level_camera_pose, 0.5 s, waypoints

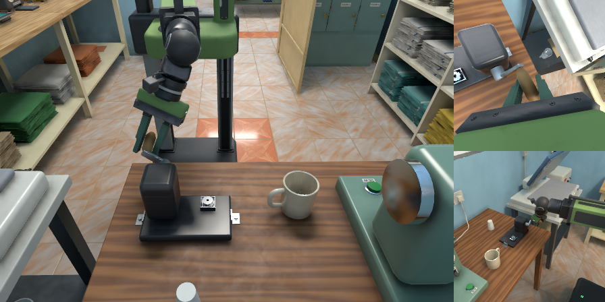R -195 440 546, -40 87 -29, -91 -34 23, 32. Camera 548, 0 63 78, 100 0 0
R451610386460587471409466523032

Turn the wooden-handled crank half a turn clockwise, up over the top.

R450617387490599487403494525028
